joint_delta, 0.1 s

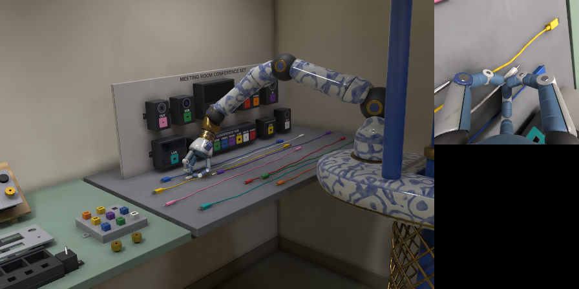R joints -12 64 12 67 34 45 -39, 610 335 7, -2 58 -81, 85 44 29, 5, tips 0 -13 132, 7 4 130, -9 5 133. Torso joints 514. Base. Camera -556 1262 526, 71 -65 -26, -69 -73 -5

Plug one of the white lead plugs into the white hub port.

R503492503507501498497495t500504498i497499499m505497495 B500500500
